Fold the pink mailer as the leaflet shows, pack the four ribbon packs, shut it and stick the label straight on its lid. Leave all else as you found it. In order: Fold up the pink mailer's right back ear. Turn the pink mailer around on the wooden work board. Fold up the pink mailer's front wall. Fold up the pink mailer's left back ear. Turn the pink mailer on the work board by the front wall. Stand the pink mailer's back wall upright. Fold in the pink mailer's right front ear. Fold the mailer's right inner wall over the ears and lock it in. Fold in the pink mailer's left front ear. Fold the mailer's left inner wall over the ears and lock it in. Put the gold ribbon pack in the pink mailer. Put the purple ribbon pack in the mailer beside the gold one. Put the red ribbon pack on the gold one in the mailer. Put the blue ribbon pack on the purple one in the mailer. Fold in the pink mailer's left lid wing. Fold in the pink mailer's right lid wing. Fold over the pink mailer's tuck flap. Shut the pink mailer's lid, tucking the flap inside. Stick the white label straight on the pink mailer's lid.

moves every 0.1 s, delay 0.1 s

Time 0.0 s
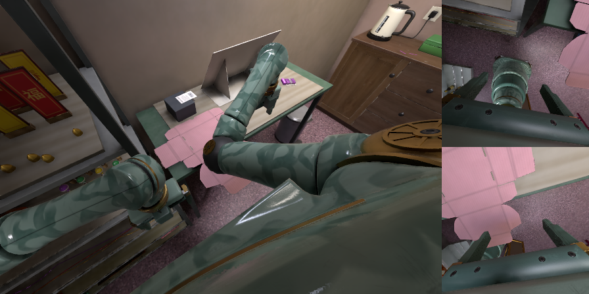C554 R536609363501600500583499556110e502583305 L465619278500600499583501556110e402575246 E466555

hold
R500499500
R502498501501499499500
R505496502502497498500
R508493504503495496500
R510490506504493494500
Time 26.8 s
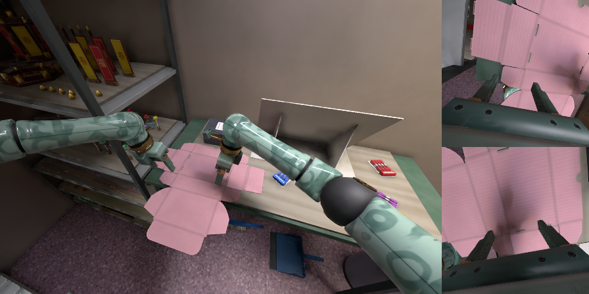C543 R504621346482598506529499596091e562570290 L447620348522597509594481473070e387545294 E511543

hold
hold
hold
hold
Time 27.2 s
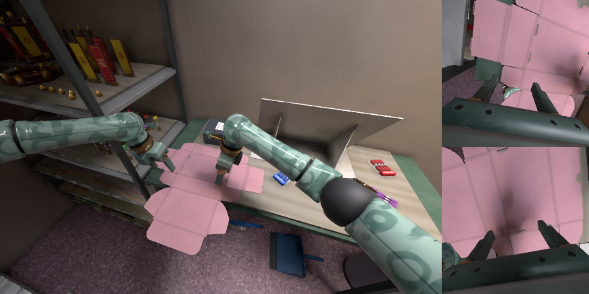C543 R504621347482598506530499595091e562571290 L447620348522597509594481472070e386545294 E511543

R501499499 L501499499
hold
hold
R501500499
hold
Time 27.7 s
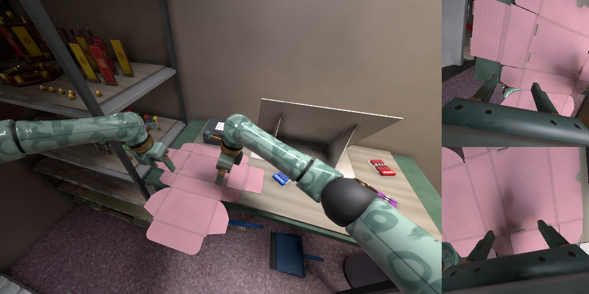C543 R504621346482598506530499595091e563571290 L447620348522597509594481472070e386545294 E511543

hold
R499518502 L500514498500500499500
R499535503 L500528498500500498500
R499534502 L500531499499500497500
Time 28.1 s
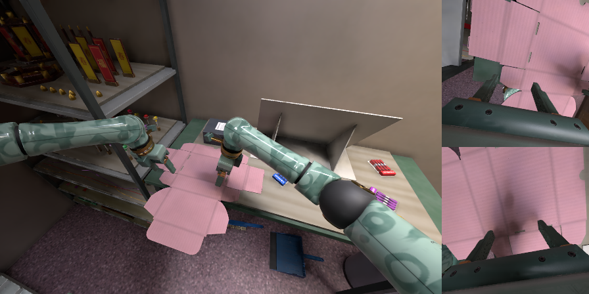C543 R504626347482598506530500596091e562572289 L447624348523597509594480472070e386546295 E511543

R500521501 L501524499499500496500
R500510499 L508513497499500496500
L514503497499500497500
L512494499
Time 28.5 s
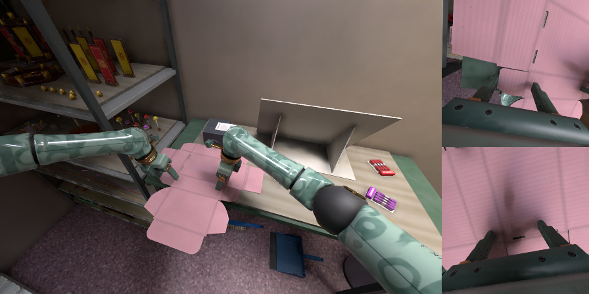C543 R504632348481598507530499596090e559575288 L449632347528596508593475473072e388551296 E511543

L511486499
R499510499500500501500 L516479497501501501500
L524475494501501503500
L537478489501501503505
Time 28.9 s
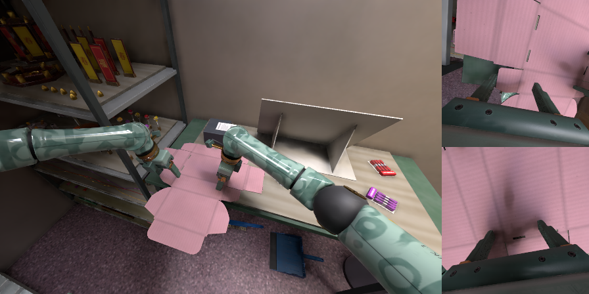C543 R505632348482598506530499596090e560575289 L452626347523597509594480473074e389549296 E511543

L547488485501501501500e520492518
L542503487501500502500
L533512490501500504510
L524520493501500504500
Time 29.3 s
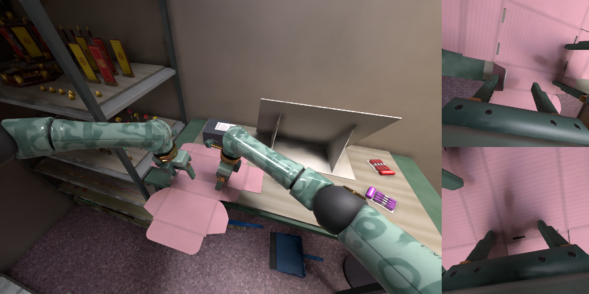C543 R504632348481598507529499596090e559575288 L468623341519598511595485472070e396546303 E511543

L516522495501500504491
L508515498
L501503500
L494488503
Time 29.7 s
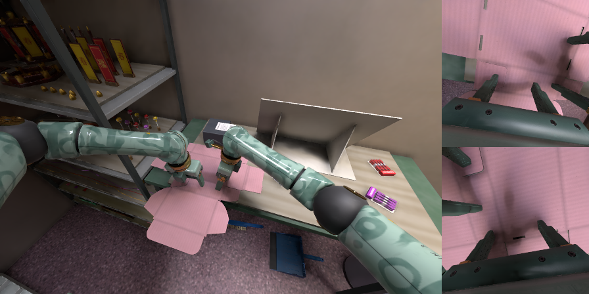C543 R504632348481598507529499596090e559575288 L474629339514598512596490472070e404549308 E511543

L486476506500500500500
L474479509501500502500
L465491511500500504500
L463511510493501508500
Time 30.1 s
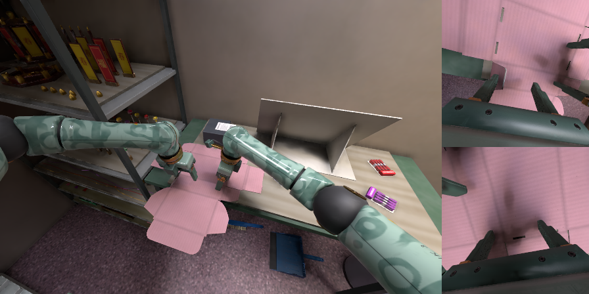C543 R504632348481598507529499596090e559575288 L466622342512598513596492472070e399545306 E511543

L468525507488501511500
L481521504490501509500
L492508502
L497502501
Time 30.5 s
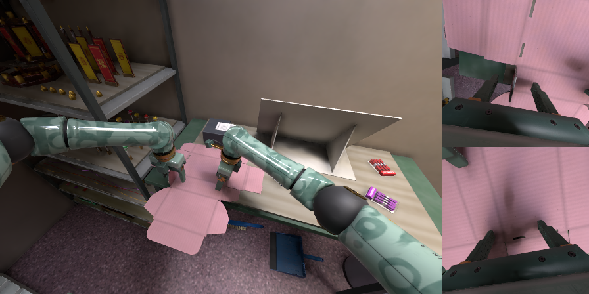C543 R504632348481598507529499596090e559575288 L455629344500600500596500471070e400547306 E511543

hold
hold
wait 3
L500501502
L499501502
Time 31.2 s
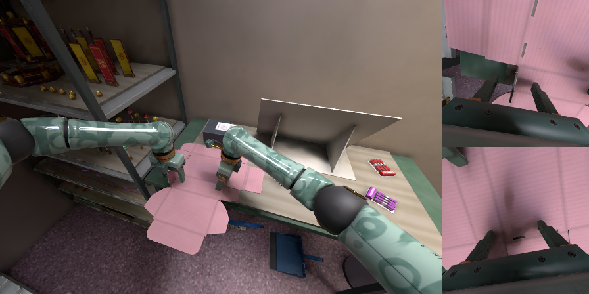C543 R504632348481598507529499596090e559575288 L454629344500600500596500471070e400547306 E511543

hold
hold
hold
L500501502499500500460
R500508499 L499501503499500500460
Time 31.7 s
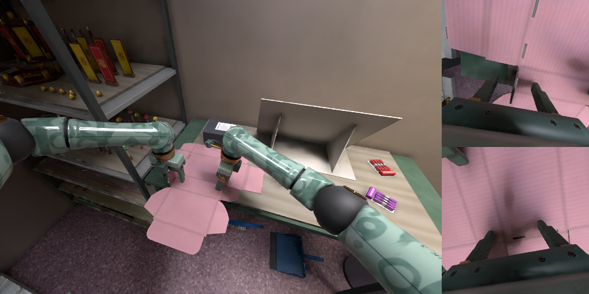C543 R504632348481598507529499596090e559575288 L454629344500600500596500471070e400547306 E511543

R500501499 L499501502500500500460
R500493499 L500501501500500500470
R500484499
R500479498 L501498499
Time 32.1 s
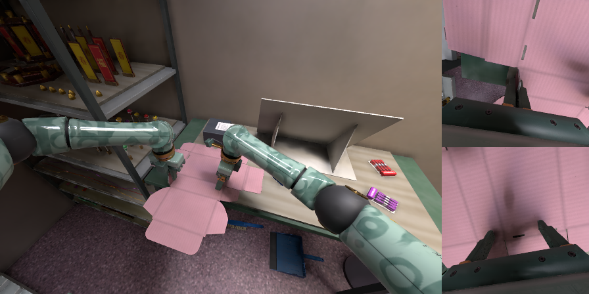C543 R504631347482598506530499596091e560575288 L454630345500600499596500471002e400547306 E511543

R500479498500498500500 L501496497498506501500
R500481496500496500500 L502493496497512502500
R501486493501493499500 L503495496498517501500
R500490490501491499500 L505497495499520501500
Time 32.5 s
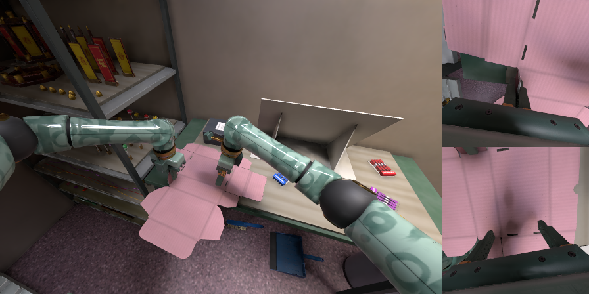C543 R504622346481598506526499597091e562572289 L455628344499600497592500460002e401547306 E511543

R499494489501490499500 L505499494500521500500
R500496490501489499500 L504500495500521500500
R500499490501489500500 L504500497500520500500
R500500489501489500500 L505500498500520500500
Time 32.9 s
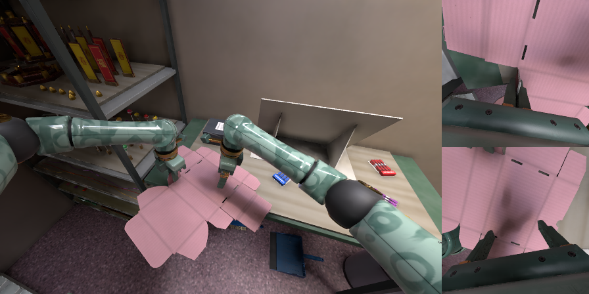C543 R504619342482598505511497599091e565572289 L457628342498600497575500434002e402547306 E511543

R500500489500489499500 L506500498500521500500
R499500490500490499500 L506500499500521501500e506499504
R499501490501490499500 L507500501500521501500
R500501489501489499500 L508499502500520500500
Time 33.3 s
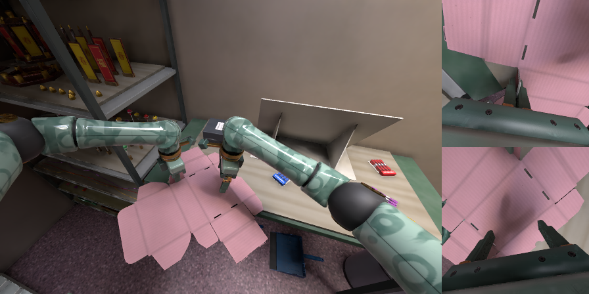C543 R504619338482598503495496600091e567573289 L459628342496600498551500414002e403548307 E511543

R500500489501489499500 L509499503500520500500
R500500489501489499500 L510500505500521500500
R500501490501489499500 L512500506500521500500
R500501490501490499500 L515500506500520500500
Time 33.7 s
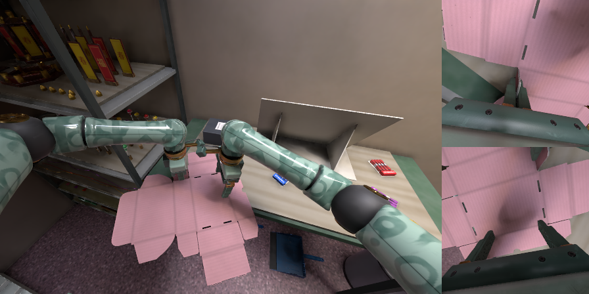C543 R504619333483599502478495597091e568574288 L463628344496600499522499402002e407549309 E511543

R499500490501490500500 L517500506500520500500
R500500490500489500500 L519500506500521501500
R500500490500489499500 L522499507501521500500
R500500490501490499500 L525499507501520500500
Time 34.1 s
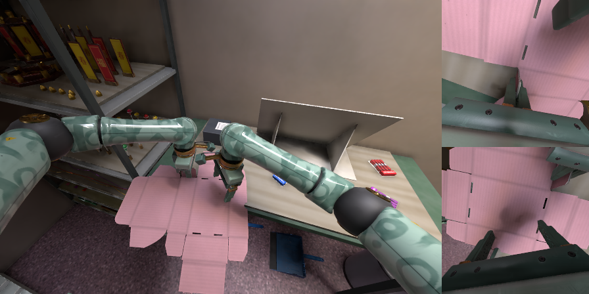C543 R504620330484599500465494593091e570575287 L470628346496600499495499400002e413551312 E511543

R499500489501490499500 L526500507500520500500
R500501489501489499500 L528500508500521500500
R500501490501489499500 L527500511500521500500
R500500490501490499500 L524500515501520500500
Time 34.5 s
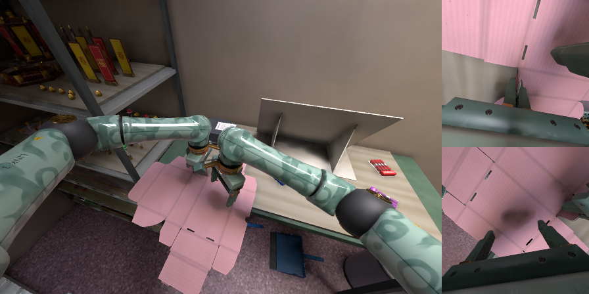C543 R503620325485599499450494587091e571576287 L481628350496600500464499407002e423553315 E511543

R500500490501490499500 L516499523501520500500
R500500490501489499500 L507500530500520499500
R499500490501489500500 L499504531499516498500
R499500491500491500500 L494506527499511497500
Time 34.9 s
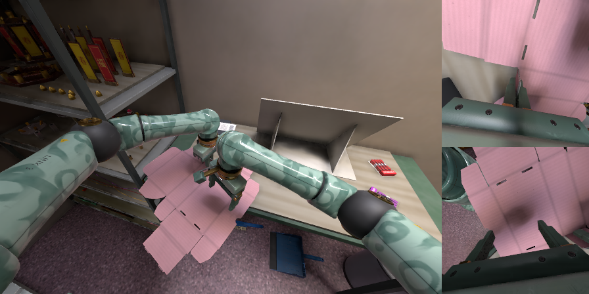C543 R503620321487599498436493576091e571576286 L488628361497600501435498424002e434556316 E511543

R500500494500494499500 L494505517499506498500
R500500497 L497502507
L499500502
hold
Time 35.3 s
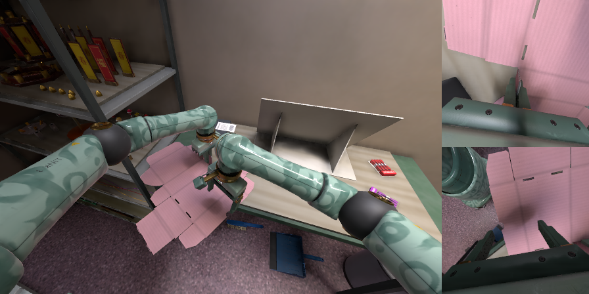C543 R503620319488599497430493571091e572577286 L486630368499600499429499430002e439558316 E511543

hold
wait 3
R499499500
hold
hold
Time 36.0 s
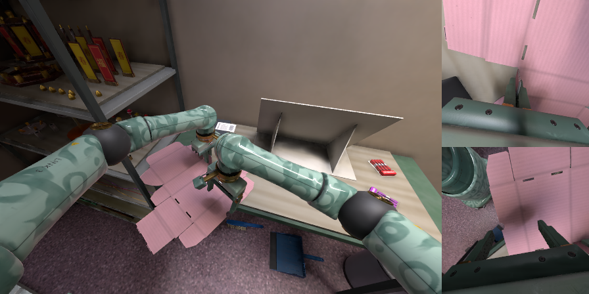C543 R503620319488599497430493571091e572577286 L486630368499600499429499429002e439558316 E511543

hold
L500500500500500500540
L500500500500500500540
L500500499500500500540
L500499499501500500532
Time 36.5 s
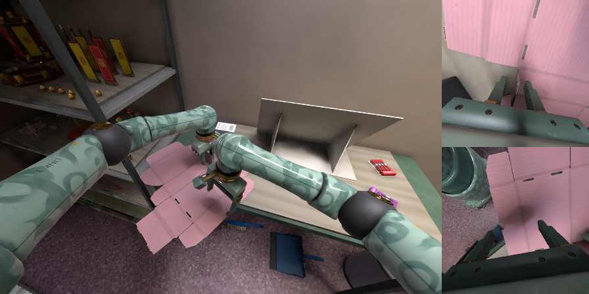C543 R503620319488599497430493571091e572577286 L486630368499600499429499429042e439558316 E511543

hold
hold
L504500495494500494500
L512500487484500485500
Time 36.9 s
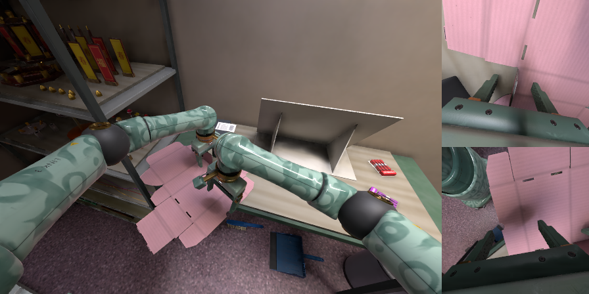C543 R503620319488599497430493571091e572577286 L486630367500600499429500429070e439558316 E511543

R505507504502500502500 L517500480477500478500
R514520512505502504500 L519500478475500475500
R515528514505502504500 L515504483480500480500
R507529509503501502500 L508511491490500490500
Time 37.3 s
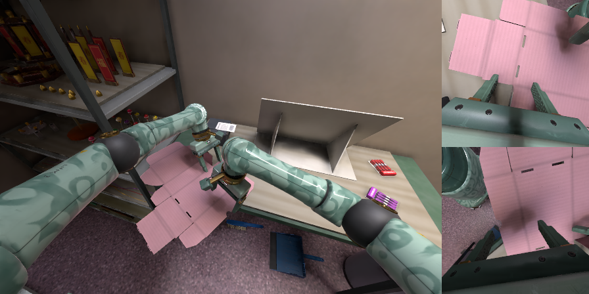C543 R507626322485599502432488572091e574580284 L493630360531590469429500429070e443563315 E511543

R498522505e493514491 L502512497
R492511506
R492499507
R495489506
